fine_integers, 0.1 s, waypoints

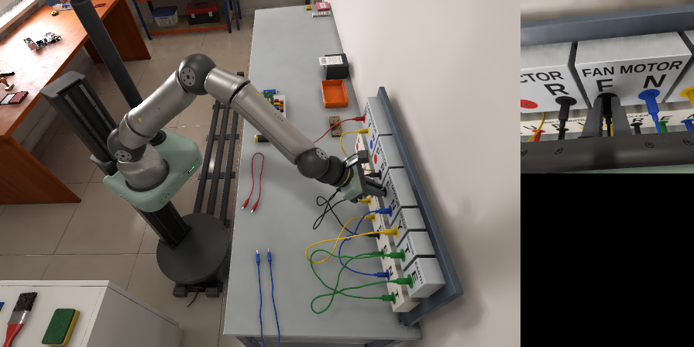R 791 225 1041, 70 41 -58, 51 -86 0, 11. Base. Camera 809 -284 1710, -39 48 -79, 84 53 -10
79147,22453,104081,-25035,-6781,-12923,1084,0,0,0

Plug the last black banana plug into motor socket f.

79148,22458,104089,-24954,-6762,-13049,2484,7,0,8
